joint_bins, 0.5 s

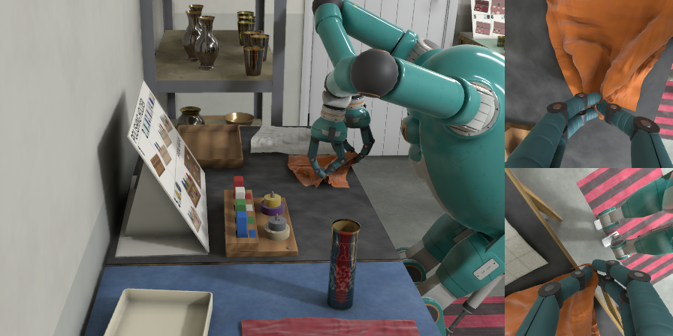R joints 144 47 -104 133 109 -60 -52, 296 -42 18, -12 -3 -99, -92 39 10, 0, tips 0 -1 144, 12 12 144, -12 9 148. L joints 138 70 -101 135 -88 71 -83, 409 140 39, 15 2 -99, -98 -9 -15, 0, tips 0 18 143, 12 8 142, -12 8 143. Torso joints 344. Base. Camera 525 1621 661, 4 -92 -38, -100 -4 1

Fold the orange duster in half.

127 129 129 130 129 127 124 0 128 128 128 128 128 128 128 128 128 128 128 128 128 128 128 128 0 128 128 128 128 128 128 128 128 128 128 128 128 128
